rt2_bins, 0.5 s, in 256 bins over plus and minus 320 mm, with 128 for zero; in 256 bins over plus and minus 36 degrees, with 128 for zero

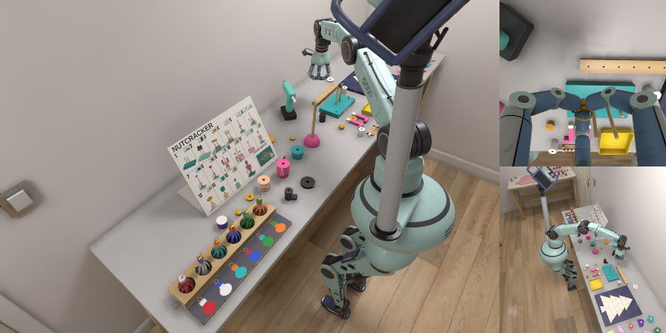R 514 -430 153, 0 0 -100, -49 -87 0, 8, tips 0 -11 132, 11 6 132, -10 5 132. Base. Camera -170 862 970, 49 -52 -70, -77 -63 -6

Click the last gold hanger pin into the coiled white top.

0 117 179 144 128 128 128 255 128 128 128 128 128 128 128 128 128 128 128 128
